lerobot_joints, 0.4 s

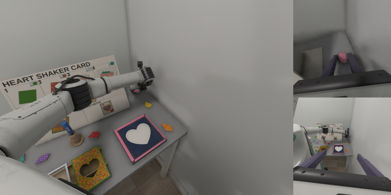R joints 60 142 -16 141 1 56 -35, 247 -171 455, 46 66 -59, 77 -63 -10, 128. L joints 68 21 -79 51 -146 72 86, 699 325 27, 42 45 -79, 73 -68 0, 45. Torso joints 380. Base. Head 22 44. Camera 146 31 553, 67 27 -69, 37 -93 0
{"right_j1.pos": 60.3, "right_j2.pos": 142.1, "right_j3.pos": -15.7, "right_j4.pos": 141.4, "right_j5.pos": 1.4, "right_j6.pos": 56.1, "right_j7.pos": -35.2, "right_grip.pos": 100, "left_j1.pos": 67.6, "left_j2.pos": 21.3, "left_j3.pos": -79.1, "left_j4.pos": 50.6, "left_j5.pos": -146.4, "left_j6.pos": 72.5, "left_j7.pos": 85.8, "left_grip.pos": 35, "t1.pos": 380.3, "forward.pos": 0.0, "left.pos": 0.0, "turn_left.pos": 0.0, "pan.pos": 21.9, "tilt.pos": 43.9}

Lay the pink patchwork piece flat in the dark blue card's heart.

{"right_j1.pos": 60.3, "right_j2.pos": 142.1, "right_j3.pos": -15.7, "right_j4.pos": 141.4, "right_j5.pos": 1.4, "right_j6.pos": 56.1, "right_j7.pos": -35.2, "right_grip.pos": 100, "left_j1.pos": 67.2, "left_j2.pos": 20.3, "left_j3.pos": -79.2, "left_j4.pos": 47.2, "left_j5.pos": -146.3, "left_j6.pos": 69.7, "left_j7.pos": 84.5, "left_grip.pos": 35, "t1.pos": 380.3, "forward.pos": 0.0, "left.pos": 0.0, "turn_left.pos": 0.0, "pan.pos": 21.8, "tilt.pos": 43.9}
